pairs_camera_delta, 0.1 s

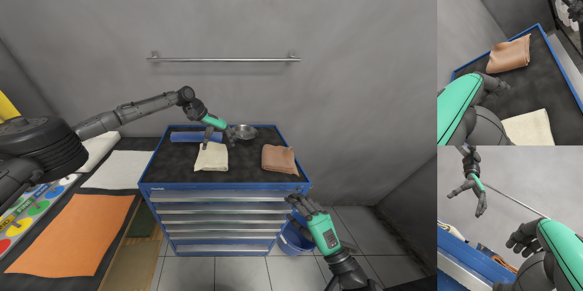R 232 206 476, -35 -20 92, -16 -95 -27, 52, tips 15 13 124, 21 80 125, 4 80 125, -13 81 122, -27 83 109. L 0 -2 578, 4 83 55, -98 15 -15, 96, tips 15 11 123, 21 -104 125, 4 -104 125, -13 -105 122, -28 -103 103. Base. Head 0 36. Camera 580, 0 -79 -61

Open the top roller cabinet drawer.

R: position x=-10 y=+13 z=+11 rotation rx=+7.0 ry=+1.3 rz=+4.8 grip=+1 thumb thumb_x=+0 thumb_y=+0 thumb_z=+0 index index_x=+0 index_y=+0 index_z=+0 middle middle_x=+0 middle_y=+1 middle_z=+0 ring ring_x=+0 ring_y=+0 ring_z=+0 little little_x=+0 little_y=+0 little_z=-1 | L: position x=-9 y=-4 z=+9 rotation rx=+0.0 ry=-1.1 rz=-0.2 index index_x=+0 index_y=+0 index_z=+0 middle middle_x=+0 middle_y=+0 middle_z=+0 ring ring_x=+0 ring_y=+0 ring_z=+0 little little_x=+0 little_y=+0 little_z=+0 | head pan=-0.1 tilt=+0.0
